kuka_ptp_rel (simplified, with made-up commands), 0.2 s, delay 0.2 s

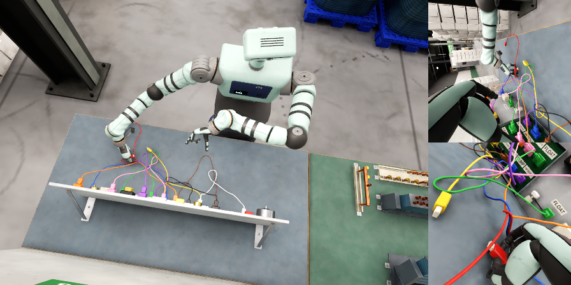R joints 12 52 19 64 100 -82 -35, 437 -579 -1, 0 0 -100, 90 43 0, 3, tips 15 28 88, 15 52 93, 5 36 56. L joints 109 19 -83 107 58 -61 36, 398 -209 252, 69 -13 -71, 18 98 0, 60, tips 13 10 103, 13 -89 104, 5 -37 62. Torso joints 237. Base. Camera 764 -136 1290, -36 0 -93, -15 99 6

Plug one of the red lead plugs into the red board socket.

R: PTP_REL {A1 0.31, A2 1.13, A3 0.33, A4 -0.48, A5 1.10, A6 -1.12, A7 0.32}
R: GRIP(0.0)
R: SET_thumb({thumb_x 0.9, thumb_y 0.9, thumb_z 0.1})
L: PTP_REL {A1 0.00, A2 0.04, A3 0.01, A4 0.10, A5 -0.02, A6 -0.06, A7 0.07}
L: GRIP(60.6)
